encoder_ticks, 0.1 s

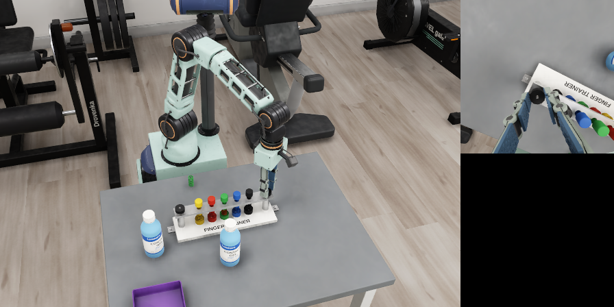R joints -35 9 -6 100 1 71 166, 408 214 1006, 0 0 -100, 67 -74 0, 29. Torso joints 242. Base. Camera 1325 -162 2034, -72 20 -67, 26 97 1
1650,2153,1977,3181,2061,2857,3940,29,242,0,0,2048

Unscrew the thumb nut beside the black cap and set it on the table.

1665,2153,1992,3181,2059,2858,3776,17,242,0,0,2048
